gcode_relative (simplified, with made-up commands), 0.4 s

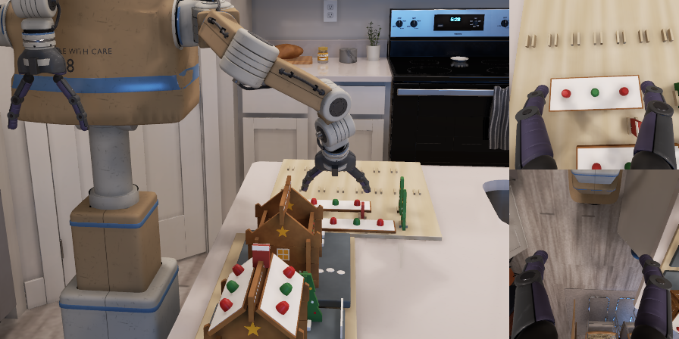R 347 7 290, 0 0 -100, 0 100 0, 126, tips 0 -74 146, 0 74 147. L 31 565 61, -62 0 -79, 1 100 0, 126, tips 0 75 146, 0 -74 146. Base. Camera 1588 587 604, -94 -13 -30, -13 99 -2

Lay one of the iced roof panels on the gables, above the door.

T2 G91 G1 X1.7 Y0.1 Z-14.8
